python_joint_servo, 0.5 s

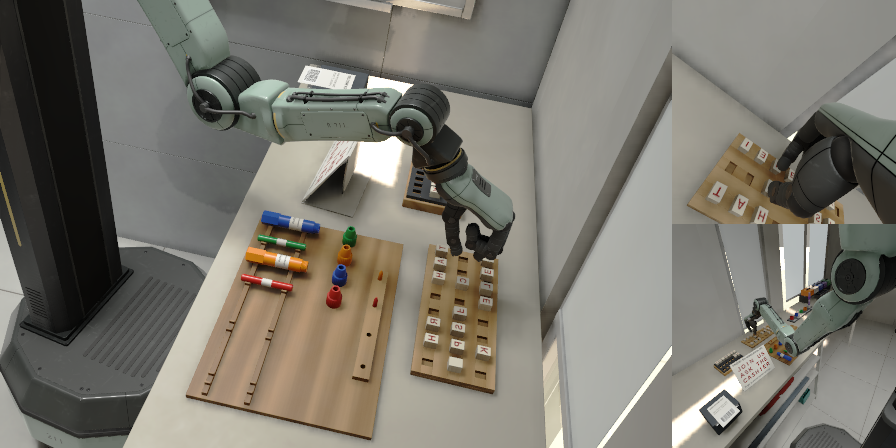R joints 7 30 82 7 -75 -15, 767 -47 84, 2 -5 -100, 99 13 2, 6, tips 20 38 148, 21 74 149, 8 52 88, -13 49 79. Torso joints 638. Base. Camera 767 -869 805, -20 72 -67, 93 36 11
arm.servo_j([0.125, 0.523, 1.431, 0.117, -1.301, -0.263])
arm.gripper.move(0.006)
arm.move_thumb(0.020, 0.038, 0.148)
arm.move_index(0.021, 0.074, 0.149)
arm.move_middle(0.008, 0.052, 0.088)
arm.move_ring(-0.013, 0.049, 0.079)
torso.move(0.638)
base.move(0.000, 0.000, 0.000)

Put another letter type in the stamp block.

arm.servo_j([0.275, 0.746, 1.024, 0.182, -1.138, -0.463])
arm.gripper.move(0.009)
arm.move_thumb(0.020, 0.036, 0.149)
arm.move_index(0.021, 0.076, 0.150)
arm.move_middle(0.008, 0.052, 0.089)
arm.move_ring(-0.013, 0.049, 0.080)
